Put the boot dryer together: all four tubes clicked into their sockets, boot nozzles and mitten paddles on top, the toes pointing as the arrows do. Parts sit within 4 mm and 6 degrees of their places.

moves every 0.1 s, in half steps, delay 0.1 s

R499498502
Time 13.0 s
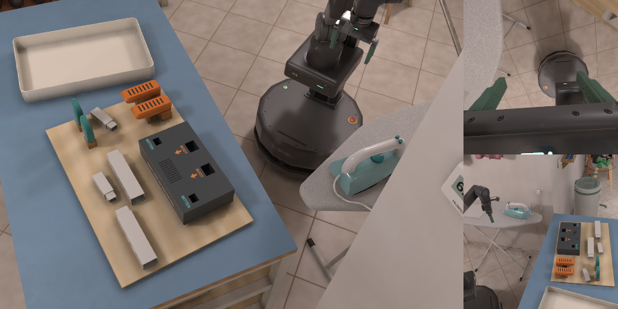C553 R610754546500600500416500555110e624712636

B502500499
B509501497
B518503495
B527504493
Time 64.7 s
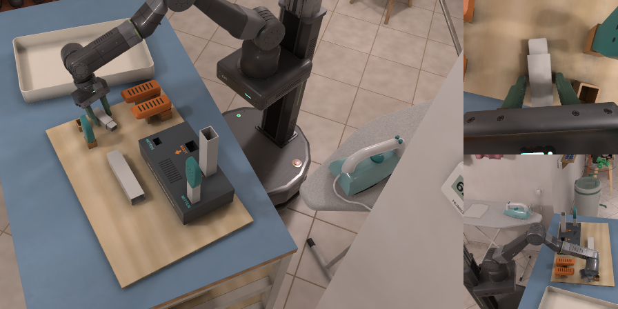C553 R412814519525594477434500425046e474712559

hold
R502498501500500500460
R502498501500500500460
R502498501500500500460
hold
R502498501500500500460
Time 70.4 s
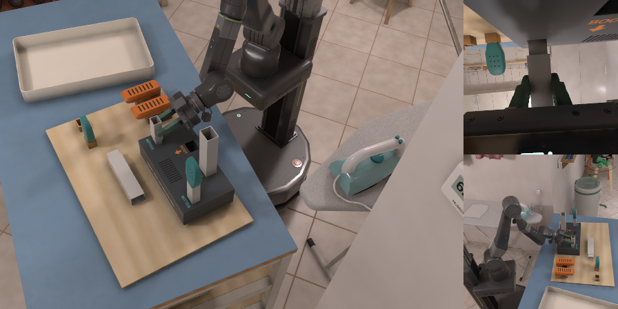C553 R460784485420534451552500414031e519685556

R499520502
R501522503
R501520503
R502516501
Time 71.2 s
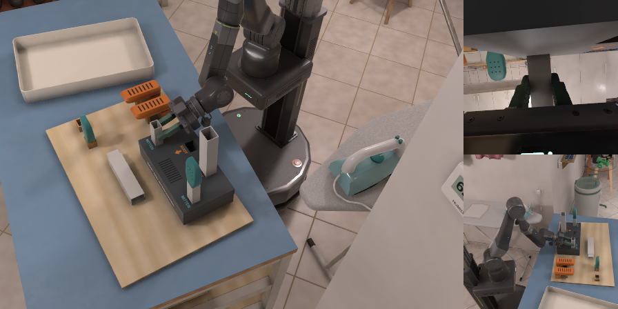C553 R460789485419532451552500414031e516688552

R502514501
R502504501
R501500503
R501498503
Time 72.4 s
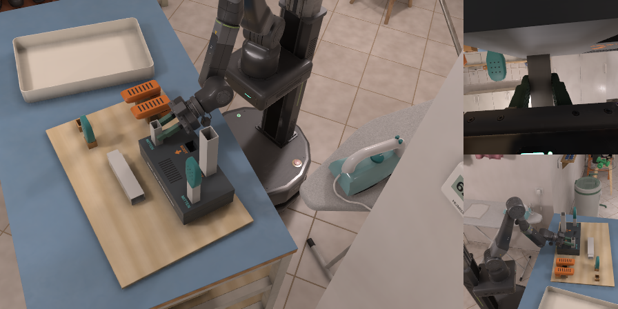C553 R460788484419533451552500414041e516687553

hold
R501494503
R501466503
R499438504501502498500
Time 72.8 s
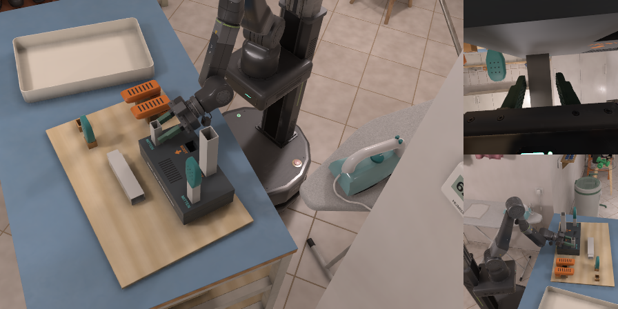C553 R460786484419534451552500414046e518685555

R494430506504510495500
R485440507506520489500
R472460507507528486500
R461476508508530484500
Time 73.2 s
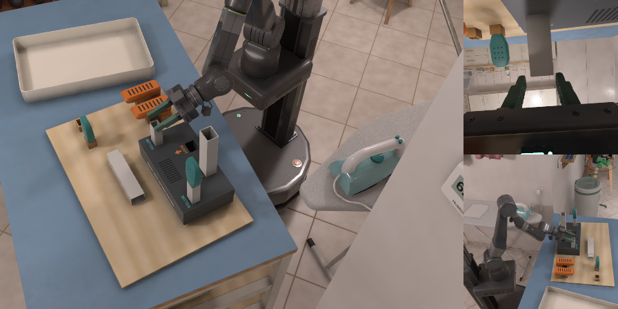C553 R457774485417540461543500409046e526680562

R459488509507532481500
R458494511505532480500
R460498512504532482500
R461500510504534482496
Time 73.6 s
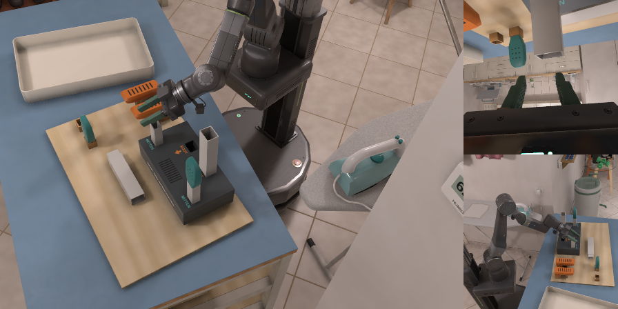C553 R447771487418555485517500402046e527682559

R463502509502534482500
R465502509500532481500
R464502511500532481500
R465502509498532480500
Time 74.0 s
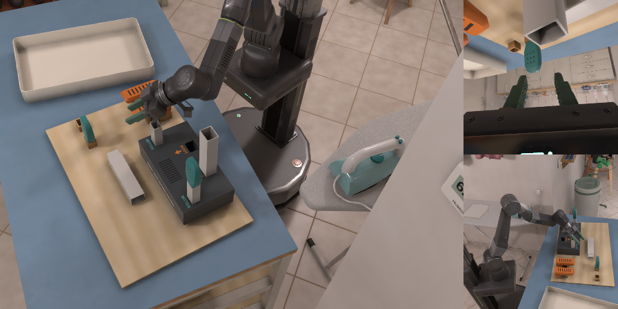C553 R440772488424565503496500400042e523686552

R467502510498532480500
R467502510496532482500
R468500506495532484500
R468500506493532483500
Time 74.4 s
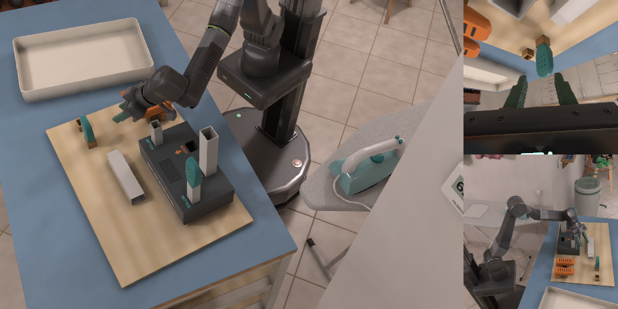C553 R432772490437576518471500404042e517691546

R468502506493530483500
R466500507491530482500
R466500505491532484500
R466502505491532484500
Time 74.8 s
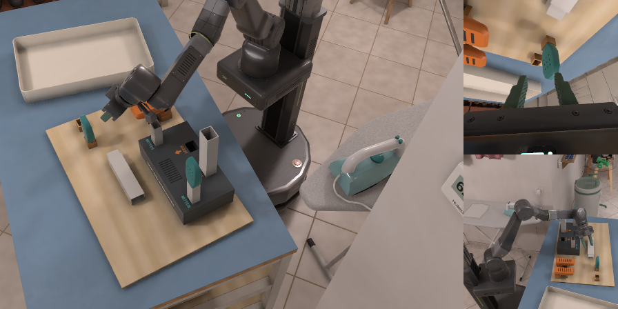C553 R425773491454585527449500414042e508698541

R465504503488532485500
R463502504488532485500
R463504502487530487500
R463506502485530488500
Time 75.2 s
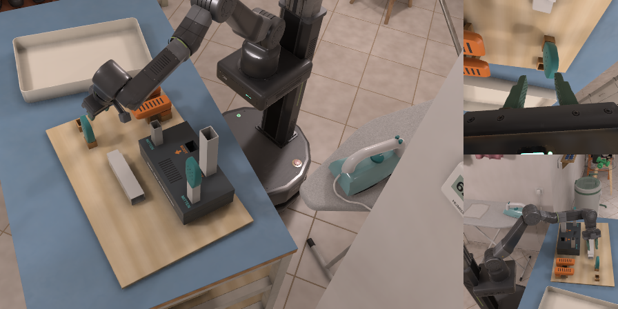C553 R417774491471591529430500429042e498708537

R463510504485530488500
R465516503487526489500
R475526504490518492500
R487530506495512496500
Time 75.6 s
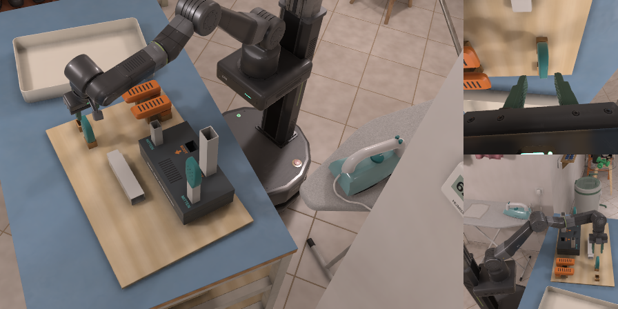C553 R409777491485596523417500445042e488717536

R498518506498506499500
R501506503
hold
hold
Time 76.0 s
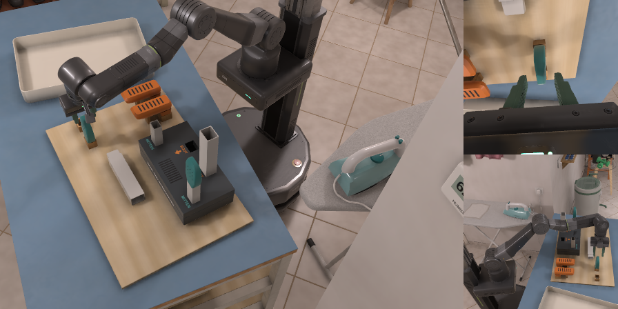C553 R408781492487597522414500448042e488717536

R501514503
R500530506
R497546509
R494556511497498501500
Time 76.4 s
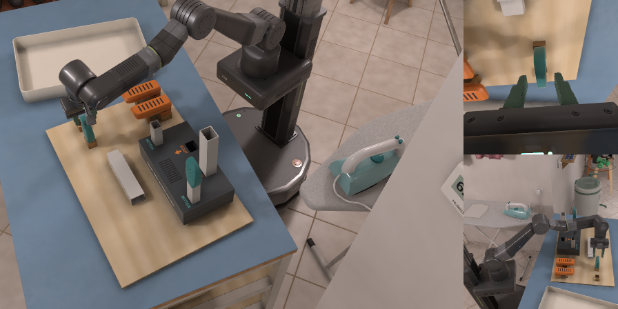C553 R407786492487597522414500448042e487718536

R497554509
R497540508500500500500
R498530506
R499522504
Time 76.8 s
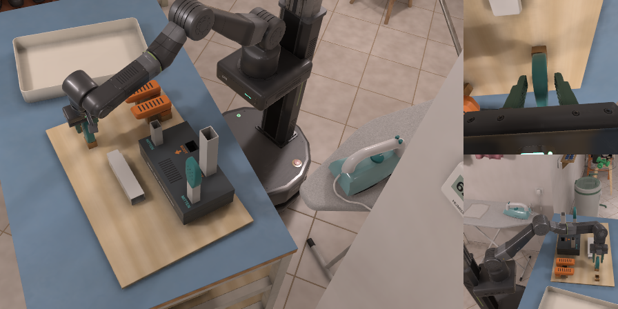C553 R406797494486597522415500448042e486720536

R501514504
R501508503
hold
hold
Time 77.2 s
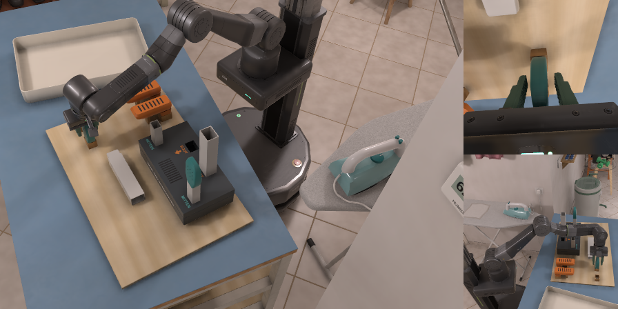C553 R406800494486597522415500448042e485720536

R501498503500500500460
R501498503500500500460
R502498501500500500460
hold
R502498501499500502477
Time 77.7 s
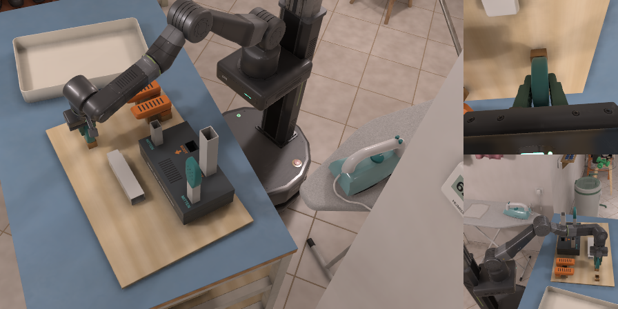C553 R406800494486597522415500448022e485720536

hold
R501494503
R501468503
R506440502
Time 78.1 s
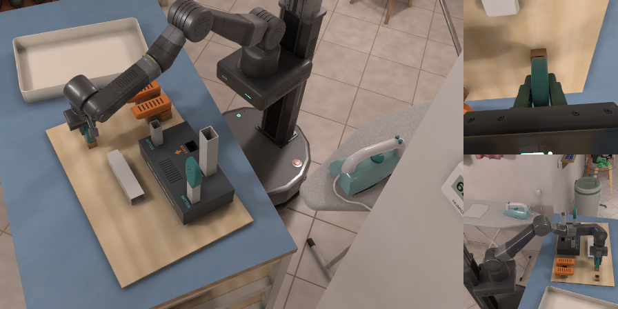C553 R406795495486597522415499448022e486719536

R526426498
R549424494
R568430492
R579440491
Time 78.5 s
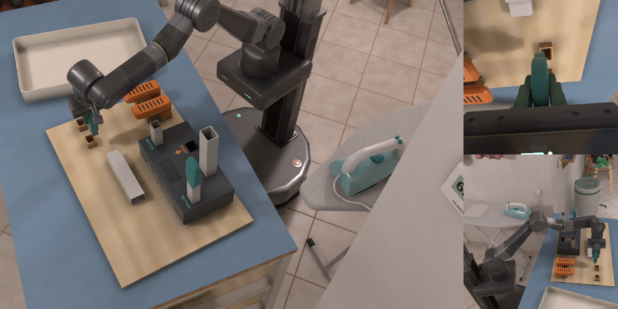C553 R415781493485597522415499448022e494709539

R584446491
R584448489
R586450489
R586450489
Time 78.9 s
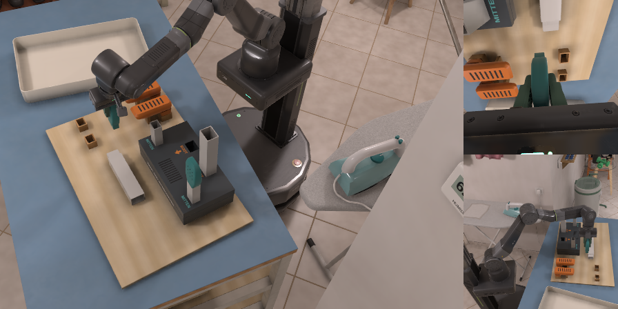C553 R436769490485597522415499448022e506698543

R586450489
R586452489501500498500
R582458490
R575468492
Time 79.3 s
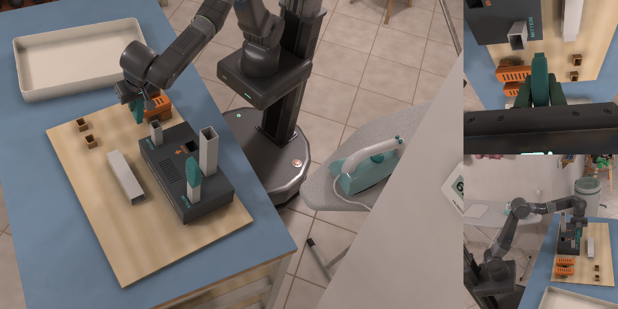C553 R455759487486597522415499448022e517691547

R555492494
R533514497
R515514501
hold
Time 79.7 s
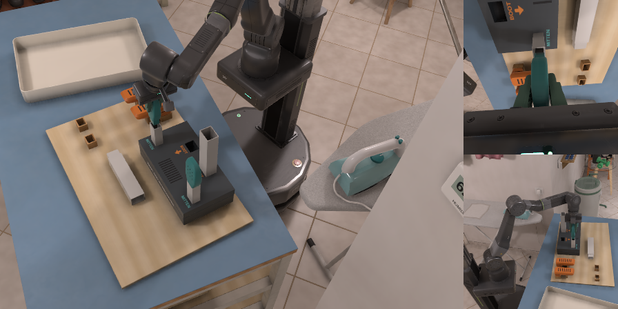C553 R461761486486597522415500448022e521689548

R501498503
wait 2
R500504500498500499500
R498510499498502499500
R497512501
